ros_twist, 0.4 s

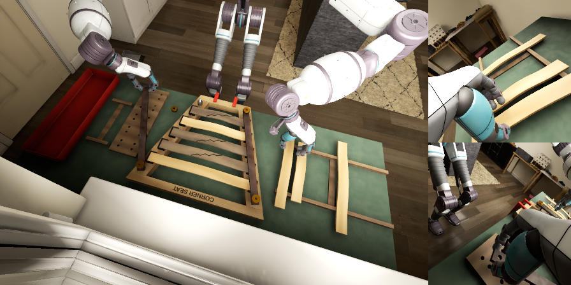R 558 -336 70, -1 0 -100, -30 95 0, 20, tips 21 37 153, 34 77 154, 8 77 154. L 713 333 62, 0 0 -100, -9 -100 0, 42, tips 21 -27 154, 34 -89 154, 9 -89 154. Base. Camera 1154 87 789, -47 -7 -88, -21 98 3

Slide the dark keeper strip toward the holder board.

right_twist: {linear: {x: 0.007, y: -0.023, z: -0.052}, angular: {x: 0.06, y: -0.13, z: 0.07}}
right_gripper: {position: 0.021}
right_thumb: {thumb_x: -0.008, thumb_y: -0.069, thumb_z: 0.023}
right_index: {index_x: 0.005, index_y: 0.037, index_z: 0.012}
right_middle: {middle_x: 0.001, middle_y: 0.032, middle_z: 0.014}
left_twist: {linear: {x: 0.000, y: 0.000, z: 0.000}, angular: {x: 0.00, y: 0.00, z: 0.00}}
left_gripper: {position: 0.042}
left_thumb: {thumb_x: 0.000, thumb_y: 0.000, thumb_z: 0.000}
left_index: {index_x: 0.000, index_y: 0.000, index_z: 0.000}
left_middle: {middle_x: 0.000, middle_y: 0.000, middle_z: 0.000}
cmd_vel: {linear: {x: 0.000, y: 0.000}, angular: {z: 0.000}}
